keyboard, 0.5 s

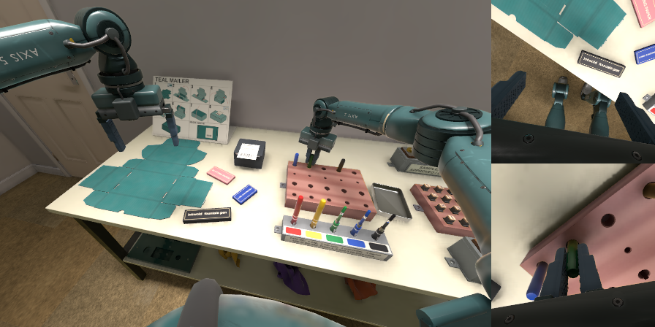R 249 434 541, 0 100 0, 80 0 -60, 13. L -226 232 357, 0 100 0, 98 0 19, 110. Base. Camera 513, 0 64 77, 100 0 0

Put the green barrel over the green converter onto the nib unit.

R> r47 s34 q3 x13
